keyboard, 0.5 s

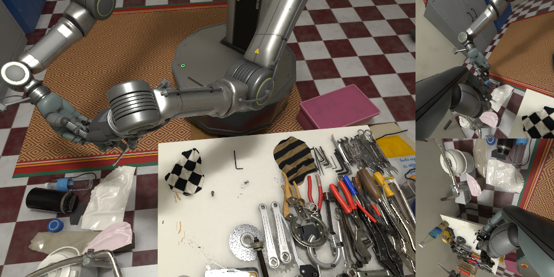R -366 643 403, 87 2 -49, -6 100 -7, 2, tips 17 44 147, 25 64 149, 4 63 149, -15 62 145, -33 62 130. L -208 567 335, 5 100 -2, 89 -6 -46, 0, tips 18 -46 148, 28 -64 149, 7 -65 148, -12 -51 67, -26 -50 61. Camera 830, -1 85 52, 100 1 0

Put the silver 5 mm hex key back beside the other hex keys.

R> d4 r11 s20 e5 x2 L> d111 f34 s9 k1 q12 l5 x1
